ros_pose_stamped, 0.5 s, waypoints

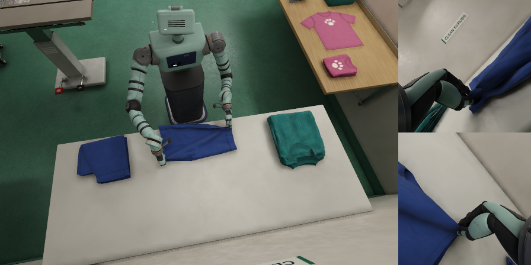R 688 -255 38, -18 2 -98, 98 -8 -18, 0, tips 11 32 105, 18 40 105, 3 39 106. L 574 194 34, 64 -6 -77, -76 6 -64, 1, tips 12 -28 105, 18 -41 105, 3 -41 107. Base. Camera 997 -114 1147, -36 9 -93, 26 97 0
right_pose: {position: {x: 0.6879, y: -0.2553, z: 0.0378}, orientation: {x: -0.733, y: -0.674, z: 0.061, w: 0.068}}
right_gripper: {position: 0.0000}
right_thumb: {thumb_x: 0.0111, thumb_y: 0.0316, thumb_z: 0.1047}
right_index: {index_x: 0.0184, index_y: 0.0400, index_z: 0.1048}
right_middle: {middle_x: 0.0034, middle_y: 0.0393, middle_z: 0.1060}
left_pose: {position: {x: 0.5741, y: 0.1945, z: 0.0337}, orientation: {x: -0.636, y: 0.691, z: -0.254, w: 0.230}}
left_gripper: {position: 0.0007}
left_thumb: {thumb_x: 0.0122, thumb_y: -0.0278, thumb_z: 0.1045}
left_index: {index_x: 0.0176, index_y: -0.0415, index_z: 0.1053}
left_middle: {middle_x: 0.0031, middle_y: -0.0408, middle_z: 0.1065}
base: {forward: 0.0000, left: 0.0000, turn_left: 0.000}

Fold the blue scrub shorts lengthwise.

right_pose: {position: {x: 0.6840, y: -0.2516, z: 0.0296}, orientation: {x: -0.731, y: -0.671, z: 0.080, w: 0.088}}
right_thumb: {thumb_x: 0.0192, thumb_y: 0.0721, thumb_z: 0.0797}
right_index: {index_x: 0.0133, index_y: 0.0142, index_z: 0.0881}
right_middle: {middle_x: 0.0050, middle_y: 0.0240, middle_z: 0.0963}
left_pose: {position: {x: 0.5653, y: 0.1970, z: 0.0323}, orientation: {x: -0.638, y: 0.696, z: -0.242, w: 0.222}}
left_gripper: {position: 0.0000}
left_thumb: {thumb_x: 0.0185, thumb_y: -0.0678, thumb_z: 0.0808}
left_index: {index_x: 0.0147, index_y: -0.0152, index_z: 0.0891}
left_middle: {middle_x: 0.0052, middle_y: -0.0244, middle_z: 0.0954}
base: {forward: 0.0000, left: -0.0001, turn_left: 0.000}
